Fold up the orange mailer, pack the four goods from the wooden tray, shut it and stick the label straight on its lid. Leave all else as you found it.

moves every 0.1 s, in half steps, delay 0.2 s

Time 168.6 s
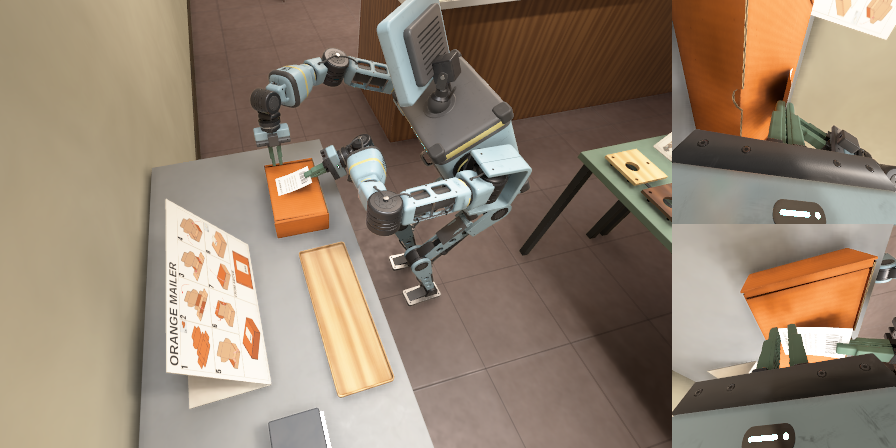C553 R450720480506597477597499524012e497673553 L473725471410537478464407491000e531695407

R517526461
R509526482
R504526493
R504526497
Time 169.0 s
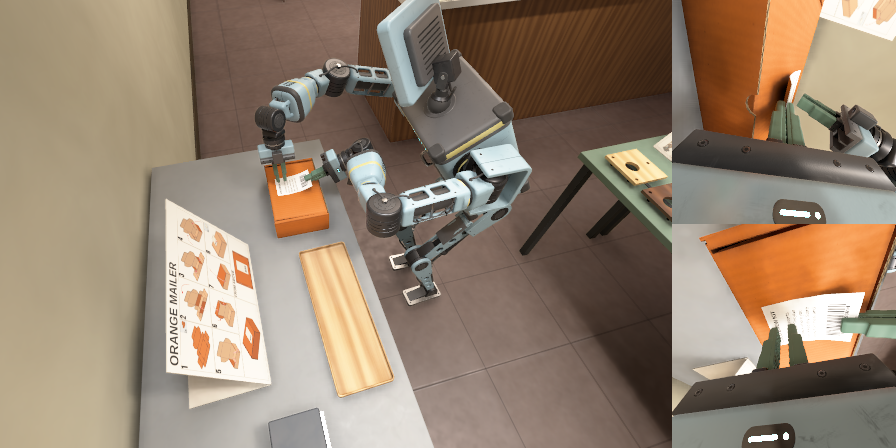C553 R454726468506597477597500524012e498676541 L473728471410537478464407491000e531697407

R502524501
R500516500
R499514502
hold
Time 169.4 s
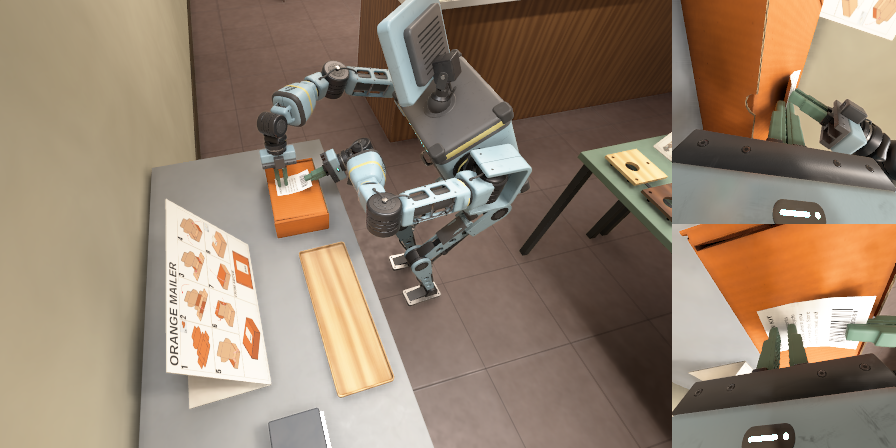C553 R454730468505597477597500524012e498679542 L473728471410537478464407491000e531697407

hold
L500500500500500500514
hold
hold
L500498500
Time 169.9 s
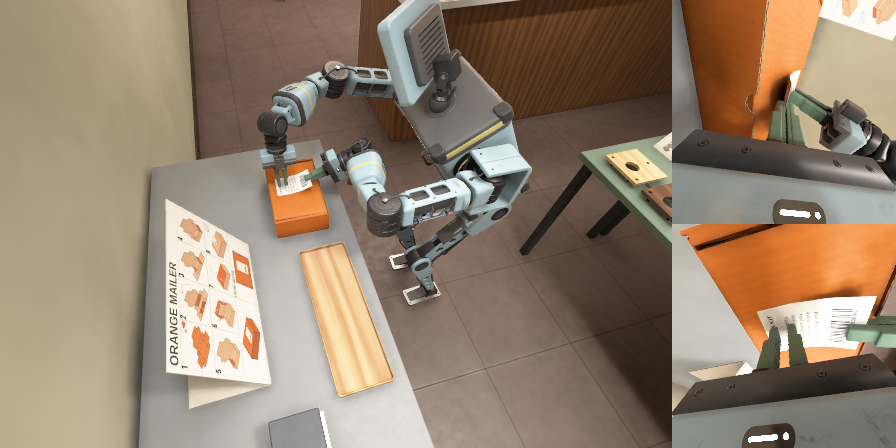C553 R454730468505597476597501524012e497679542 L472728471410537478464407491007e531697407

hold
hold
L503500499
L514500503e499492502
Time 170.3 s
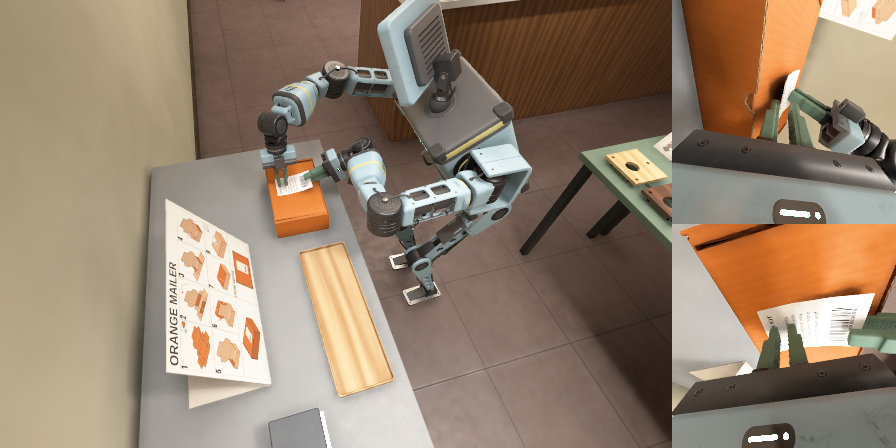C553 R454730468505597476597501524012e497679542 L473727471410537478464407491014e531697407

L526500506
L529498505
L533496496
L538488481501500498500
